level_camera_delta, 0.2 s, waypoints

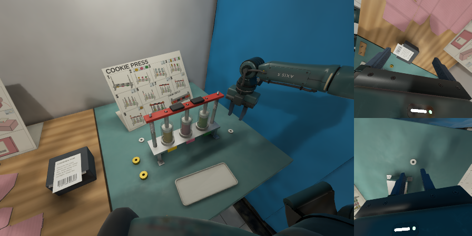R 255 404 480, 0 100 0, 75 0 -67, 39. L -452 218 185, 0 100 0, -74 0 67, 110. Base. Head -19 41. Camera 513, 0 66 75, 100 0 0

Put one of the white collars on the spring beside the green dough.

R503548501500500500500 L500500500 B500500500 E499500
